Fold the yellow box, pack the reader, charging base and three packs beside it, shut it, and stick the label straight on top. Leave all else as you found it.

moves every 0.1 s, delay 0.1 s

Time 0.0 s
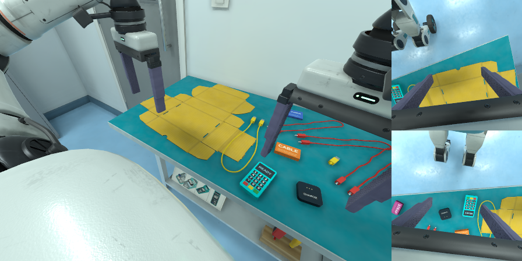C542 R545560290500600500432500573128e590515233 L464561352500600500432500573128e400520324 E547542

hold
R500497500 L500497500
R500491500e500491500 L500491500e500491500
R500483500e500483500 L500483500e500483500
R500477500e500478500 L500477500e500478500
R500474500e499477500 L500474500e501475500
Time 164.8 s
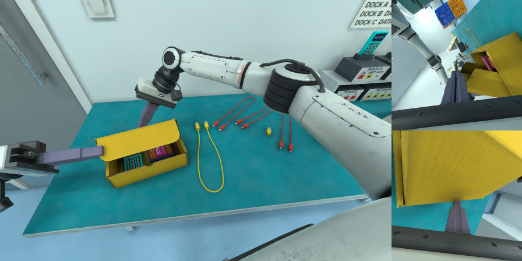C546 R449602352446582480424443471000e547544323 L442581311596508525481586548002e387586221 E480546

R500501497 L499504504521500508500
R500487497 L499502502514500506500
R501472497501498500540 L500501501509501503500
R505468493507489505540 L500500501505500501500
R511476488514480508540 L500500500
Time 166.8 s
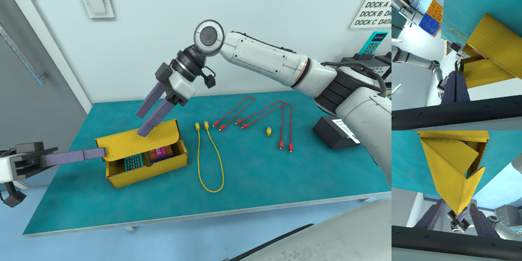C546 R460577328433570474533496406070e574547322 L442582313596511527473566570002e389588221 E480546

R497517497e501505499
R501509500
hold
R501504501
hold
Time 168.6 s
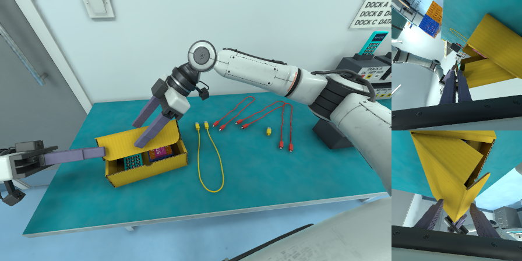C546 R458583327432569474534497406071e574548321 L442582313596511527472565570016e388587222 E480546

R501503500501500499509
R501503500
hold
L490500496
L472500489
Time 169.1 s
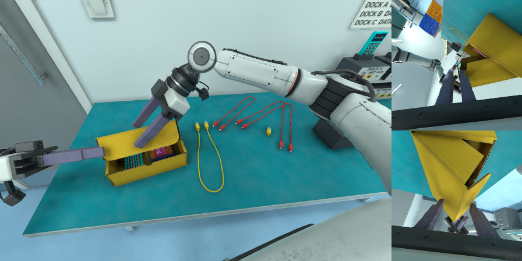C546 R457583326432569474534498406071e574548321 L440582312596511527473565571016e388587221 E480546

R502503501 L464500493493497500484
L473501506481492502500
L484501516473490503500
L486501519471490503500
L485501519471489503500
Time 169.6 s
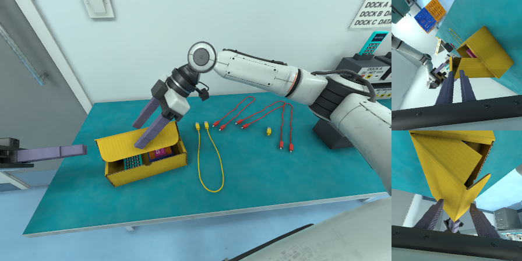C546 R458583326433569474534498406070e574548321 L427582316591525533463584539000e382579222 E480546

L486502519471488503500e490477514
L490503520472489503500e493478519
L495504522472489503500
L502506525478491505500
L510508528489494511500
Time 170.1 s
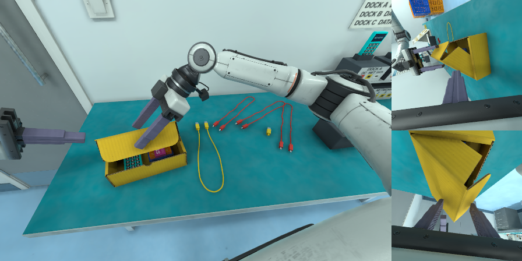C546 R458583326433569474534498406070e574549321 L423584328582548532454588486000e379568234 E480546

L518511531496497515500
L524512534499499516500
L527514536500499515500
L528515536499498515500
L527517533499498516500
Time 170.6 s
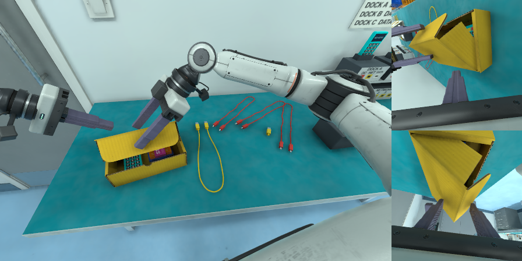C546 R458583326433569474534498406070e574549321 L436591346564570531432571480000e388563253 E480546

L523520528499499516500
L519523520500499512500
L515524511
R501504503 L512523501498499500500
R500508505 L510521493495500498500
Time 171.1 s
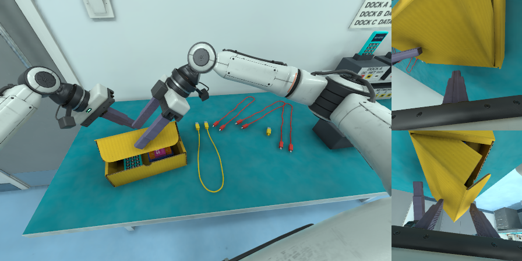C546 R458583326433569474534498406070e574549321 L446603355551581530422558477000e398562262 E480546

R499512507498501499500 L507515492495500498500e501503499
R498514509497503498500 L503507496
R498513509497504498500 L501504497
R498511507498504498500
R499510505501501499500
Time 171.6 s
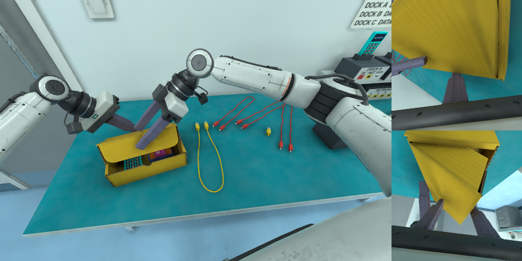C546 R457588329433569474530493405070e572551321 L447606354552581528423558475000e398563262 E480546

R500511502504497501500
R500511500506494502500
R502509499508492502500
R503509498509492502500
R504509498508493502500
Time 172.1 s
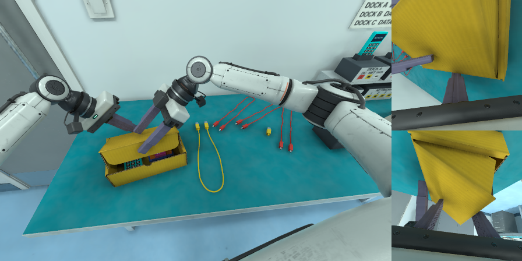C546 R457592328432569474541506409071e573554321 L448606354552581528423558475000e398563262 E480546

R505509496508492502500
R506509494509490503500
R507509490509490502500
R508509484508491501500
R507507485505493501500
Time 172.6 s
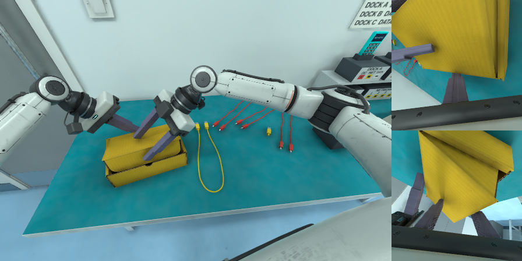C546 R459595323432569476553524419070e577556319 L448606353552581527423558475000e398563262 E480546

R504505492
R502503497
hold
hold
R503505494
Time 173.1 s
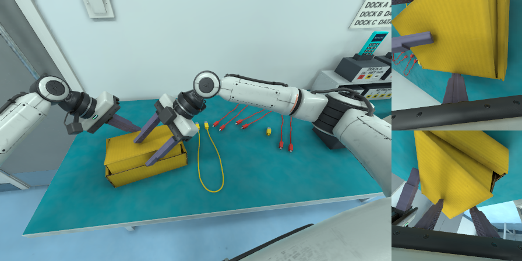C546 R460596321432569475555526421070e578557318 L448606353552581527423558475000e398563262 E480546

R504509490
R504511491e504500499
R503512493
R502512496
R502512498
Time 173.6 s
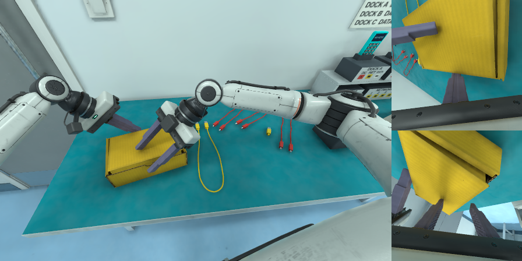C546 R461600317432569475556526421070e580558317 L448606353552581527423558475000e398563262 E480546

R501511499
R500510500
R500507500
R501507500
hold
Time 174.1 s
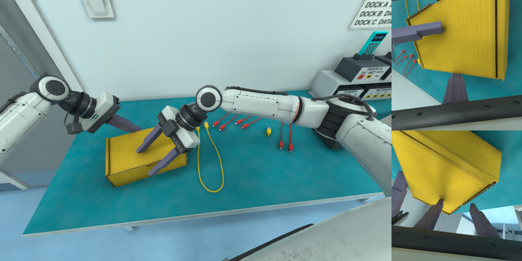C546 R461603318431568475555527421070e580559317 L448606353552581528423558475000e398563262 E480546

R502507499
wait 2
Le497495500
Le493487500
Le491482500
Le491479501
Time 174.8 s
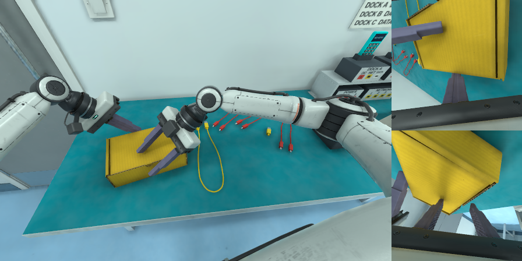C546 R461603318431568475555527421070e581559317 L448607353552581528423558475000e395558262 E480546

Le492479501
L501501498e494479502
Le495478502
Le496477502
Le498479503
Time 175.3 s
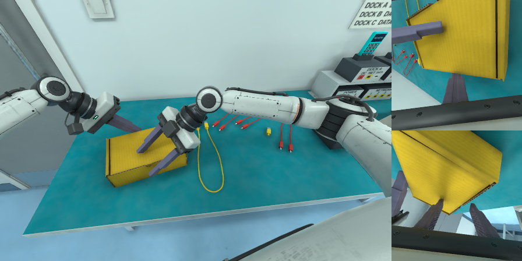C546 R461603318431568475555527421070e581560317 L448607353552581528423558475000e392547263 E480546

Le499479502
Le501479504
Le501484502
hold
hold
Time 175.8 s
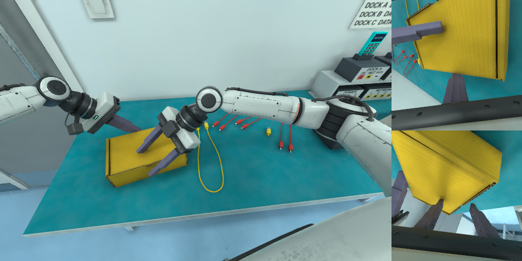C546 R461604317431568475555527421070e581560317 L448608353552581528423558475000e392539264 E480546

hold
R504499500 L499494503500501500500
R507489501 L498485506502501501500
R509472504 L498468505
R513462504499502498470 L499456498500500498500e496479496
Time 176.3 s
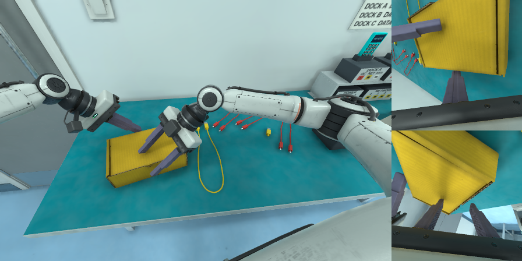C546 R463600318432569474556525421070e582557317 L447603355552581528422558476000e392536264 E480546

R519470501496510495500 L502455481498500490500e483487483
R524482497492520492500 L503461463498500481530e468501466
R525486494490525491500 L496469451503498477500e456514446
R526487494490525490500 L489477445508496476500e454522428
R526488494490524490500 L487479445510494476500
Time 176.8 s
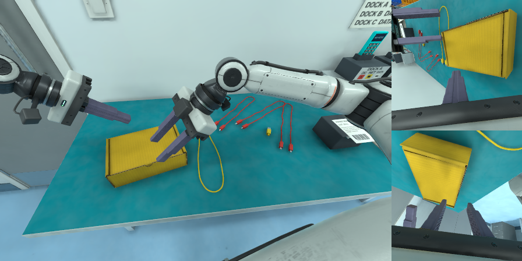C546 R475586317435575487530510405040e594546314 L446581338571563532442578476015e374536240 E480546

R527489494490525490500 L488480450511493476500
R528488494490525490500 L494483461511493477500
R528488494490525490500 L499486475510493479500e497528454
R527488494490525490500 L507492496506490487500e501522476
R527488494490525490500 L514499515502487495500e502512498
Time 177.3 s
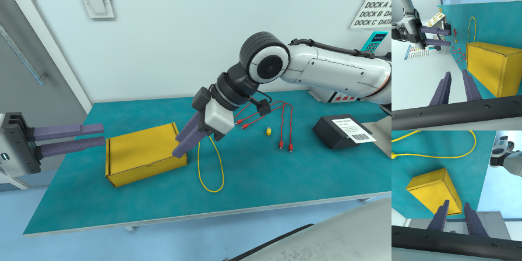C546 R491579314447585502482491402040e600537311 L443572318582524552480597488030e368549210 E480546

R529488494490525490500 L523503533501486499500e504510521
R528489493490524490500 L528505543500486500500
R524490493491521491500 L528504543500488500500
R520491494492518493500e500486498 L525504539500489500500
R519491494493517493500 L524504538500489499500
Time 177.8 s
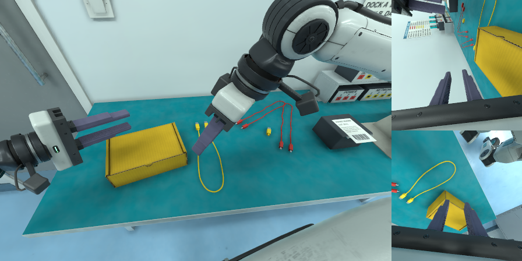C546 R505573310464593506439482423040e602529310 L457573337568521570486598485030e371546229 E480546

R523490494492519492500 L526505542500488500500
R525489493492521491500 L527507548500487501500
R527488492491523491500 L528508553500485502500
R527488491491524491500 L529508553499485501500
R518492494494516494500 L523505541499488501500
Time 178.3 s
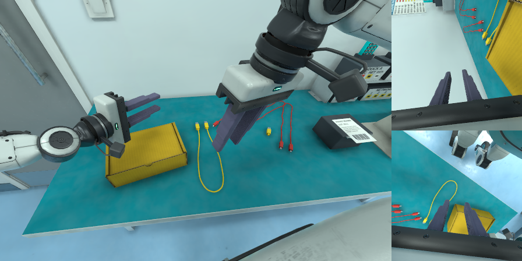C546 R519567306481598503412484456040e603523308 L473576362550520584490598482030e392528263 E480546

R506497497497506497500 L515503526500492501500
R500500499 L509503518500494501500
L509503516500495501500e523494514
L510502516500495500500e529487515
L513506515499496500500e547469517
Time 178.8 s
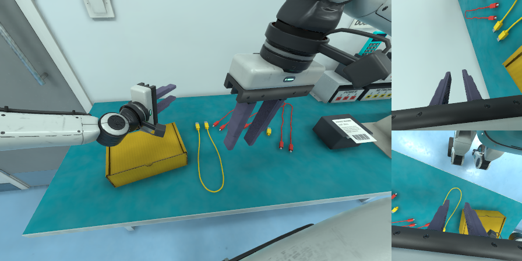C546 R522565305486599500407487466040e603522308 L481577375538521590492598481030e408524273 E480546

L510503514499496500500e565455515
L503498510e547467507
L498497504500498500500
L497500500500499500500
hold
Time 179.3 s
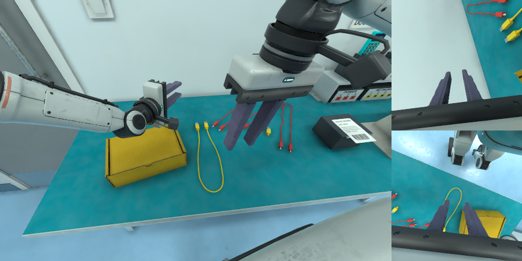C546 R522566305486599500407487466040e603523308 L483578380534521592493598480030e426512277 E480546

hold
B500500494
B500500484
B500500474
R501500500 L502500500 B500500465
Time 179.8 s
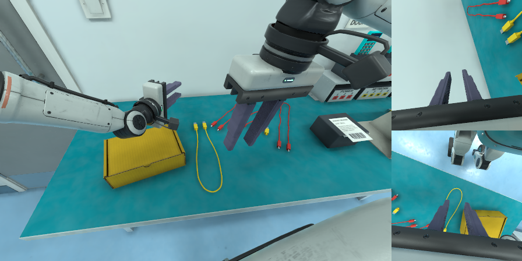C546 R522566305486599500407487466040e604523307 L484578380534521592493598480030e427512278 E480546

R501500500 B500500456
L501500500 B500500447
L501500500 B500500440
L501500500 B500500435
L501500500 B500500430
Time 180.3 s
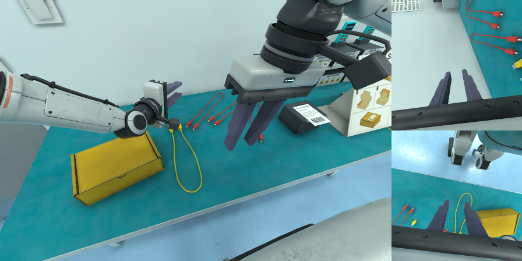C546 R522566305485599500407486466040e605523305 L484578380534521592493598480030e428512279 E480546

B500500426
R501500500 B500500423
B500500422
B500500423
B500500425
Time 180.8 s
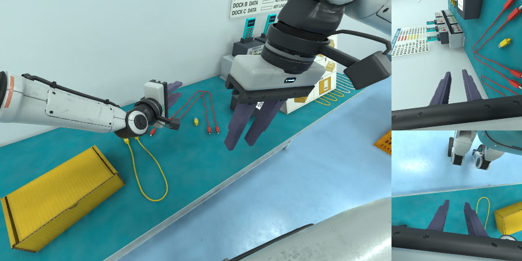C546 R522566305485599500407486466040e606523305 L484578380534521592493598480030e428512280 E480546

B500500428
B500500432
B500500437
B500500444
B500500452
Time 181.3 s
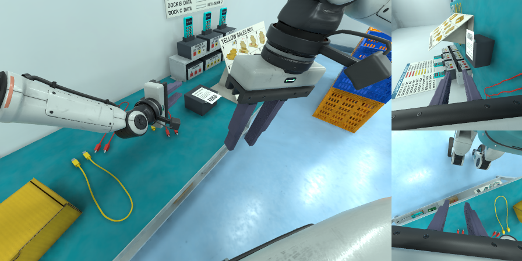C546 R522566305485599500407486466040e605523306 L484578380534521592493598480030e428512279 E480546

L499500500 B500500461
R499500500 B500500470
B500500480
L499500499 B500500490
R499500500 L498500499
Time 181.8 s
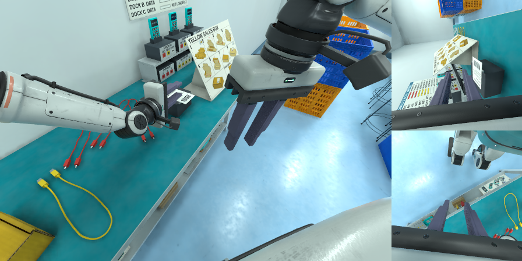C546 R522566305485599500407486466040e603523308 L484578380534521592493598480030e426512277 E480546

hold
hold
hold
L501518501e491522504
L501536502e484545507
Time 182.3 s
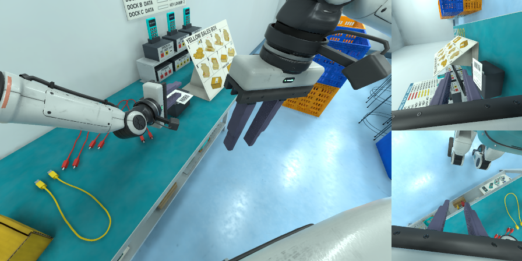C546 R522566305485599500407486466040e603523308 L484579380534521592493598481030e424515278 E480546

L500544503e482557505
L501540504500499500500e487556502
Re501501500 L503530509e496545500
L505518515e505533501
L506509517e509525502
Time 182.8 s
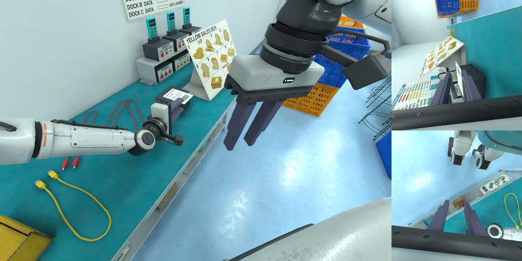C546 R522566305485599500407486466040e603523308 L485599384533521592493598480030e420541279 E480546

L506505517e509521501
L506504517
L506503515
L503502509
hold
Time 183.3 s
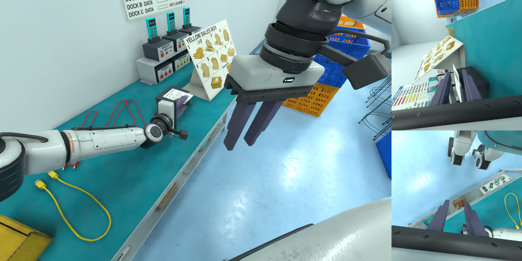C546 R522566305486599500407486466040e603523308 L488601393533521592493598480030e426549280 E480546

hold
L500499500500500500470
hold
hold
hold
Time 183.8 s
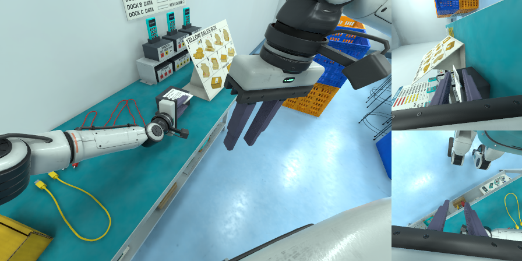C546 R522566305485599500407486466040e603523308 L488601393533521592493598480013e426549280 E480546

hold
hold
hold
hold
L501494500
L501486500
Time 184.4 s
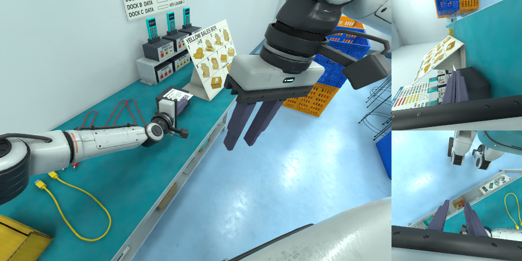C546 R522566305485599500407486466040e603523308 L488601393534521592493598480000e426548280 E480546

L500475500
L500469500
L499468500e496471501
L502470500e505463501
R495502507 L498475492501502500500e507454499
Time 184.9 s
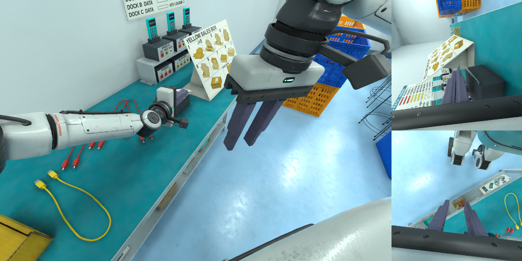C546 R522566305486599500407486466040e603523308 L488586393533521592493598480000e425533281 E480546

R483506523501500502500 L489486472500508500500e481463491
R472510536502499504500 L482495456500513500500
R468511540502499504500 L481498450500515500500
R469511541502500504500 L483498448500516500500
R470511542503500505500 L484497448500516499500e442514463
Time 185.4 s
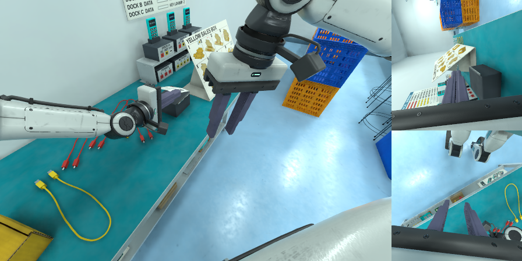C546 R510570321481598502408482465040e594526315 L481581373550521584489598482000e402524270 E480546

R472511538503500504500 L485498452500515499500
R478508530503500503500 L488499462501512500500
R482506523502500503500e489501505 L491499470501510500500e470529469
R485505520502500503500 L492499474500508500500e475524472
R483505523502500503500 L488500473500508500500
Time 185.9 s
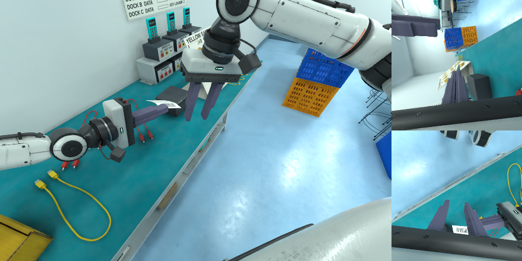C546 R497575338475597504409478464040e585528319 L474580352568521571486598485000e381535252 E480546

R477508531502500503500 L486499461501512500500
R476509533502499503500 L484498450500515500500e490461478
R485506520 L482498446499516500500e489473474
L484499452499514500500e489485474
R500500500501501501500 L491500472500508500500
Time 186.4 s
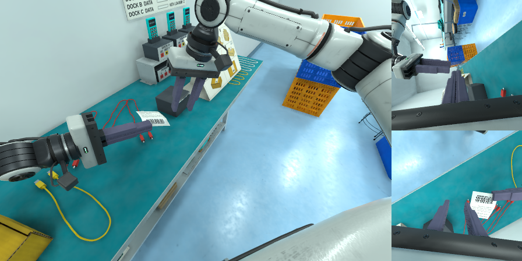C546 R488578350471596506411475462040e576530322 L465579328582521553482598489000e375523238 E480546

hold
hold
L500500501500501500500
L500500500
hold
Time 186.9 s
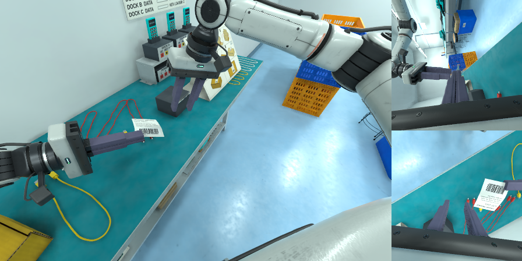C546 R488578350470595507411475463040e577530322 L464579324584521549482598490000e375522238 E480546

hold
hold
L500501500
L500502501
hold
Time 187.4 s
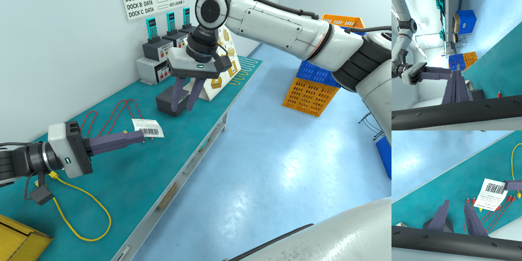C546 R488578350470595507411475463040e577530322 L464579324585521549482598490000e375522238 E480546

hold
hold
B500500504
B500500511
B500500521
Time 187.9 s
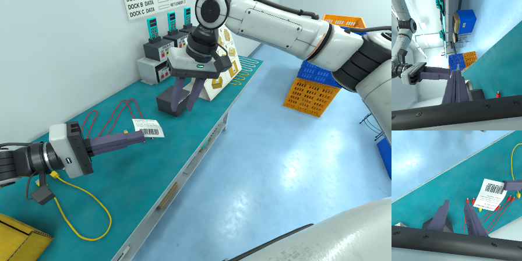C546 R488578350470595507411475463040e577530322 L464580324585521549482598490000e375522238 E480546

B500500532
R499500499 L499500499 B500500541
R498500499500499500500 B500500549
B500500557
B500500563
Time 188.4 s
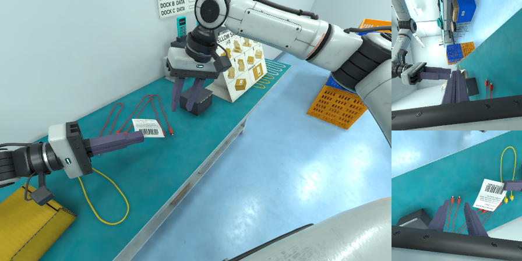C546 R487578350470595507411475462040e577530322 L463580323584521549482598490000e374522238 E480546

B500500569
B500500573
B500500576
B500500577
B500500578
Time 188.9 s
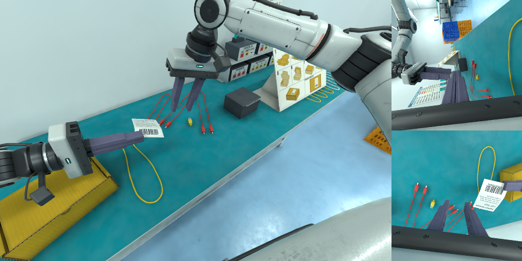C546 R487578350470595506411475462040e577530322 L464580323584521549482598490000e375522238 E480546

B500500577
R499499500 B500500575
L500500500 B500500571
R500500500 B500500565
B500500559
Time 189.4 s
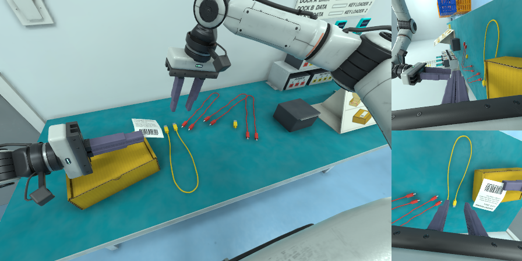C546 R487578350470595507411475462040e576530322 L463580323585521549482598490000e375522238 E480546

R501500500 B500500552
R501500500 B500500545
B500500536
B500500526
R501500500 L501500500 B500500516
